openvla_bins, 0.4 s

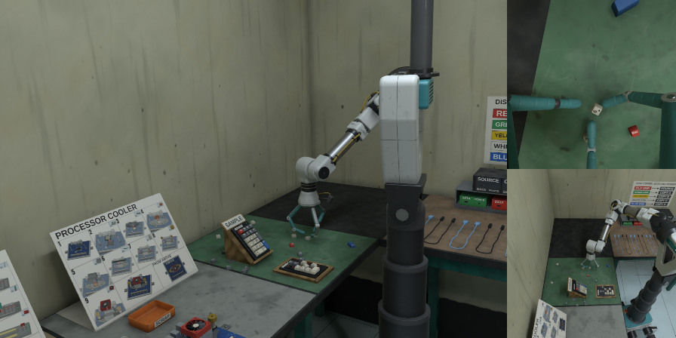R 222 277 1857, 5 97 24, -73 20 -66, 39, tips 0 -26 168, 22 13 168, -22 13 168. Base. Camera 724, -6 -97 -24

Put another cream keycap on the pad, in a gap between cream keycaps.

128 131 129 129 126 126 48 128 132 128 125 126 128 131 126 128 128 128 128
